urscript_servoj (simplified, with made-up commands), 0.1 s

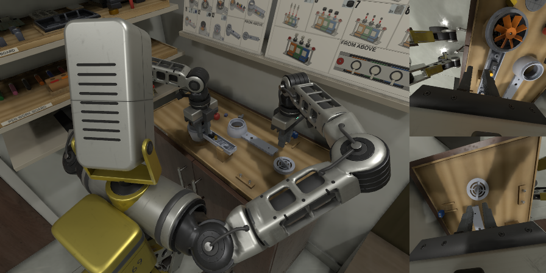R joints 122 38 -115 89 -65 87 -32, 481 -202 130, 0 0 -100, -97 23 0, 22. L joints 128 22 -112 104 123 -78 147, 386 56 131, 0 0 -100, 97 -24 0, 24. Torso joints 267. Base. Camera -109 -347 683, 58 47 -67, 56 -82 -9
right: servoj([2.1316, 0.6610, -2.0044, 1.5450, -1.1365, 1.5213, -0.5625])
right: rq_move(205)
left: servoj([2.2420, 0.3916, -1.9596, 1.8124, 2.1541, -1.3541, 2.5619])
left: rq_move(199)
set_torso([0.267])
set_base([0.000, 0.000, 0.0000])

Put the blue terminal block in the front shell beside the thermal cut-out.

left: servoj([2.2466, 0.3986, -1.9553, 1.8404, 2.1551, -1.3477, 2.5810])
set_base([0.000, 0.000, 0.0001])
